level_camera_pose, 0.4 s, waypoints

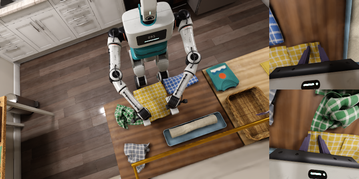R -70 1162 166, 0 100 0, -31 0 95, 34. L 124 1162 241, 0 100 0, 31 0 -95, 35. Base. Camera 1976, -13 93 34, 99 14 0
R482791292500600500469500595034 L531791310500600500531500405035 B500500500

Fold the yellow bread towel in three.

R482791292500600500469500595020 L531791311500600500531500405028
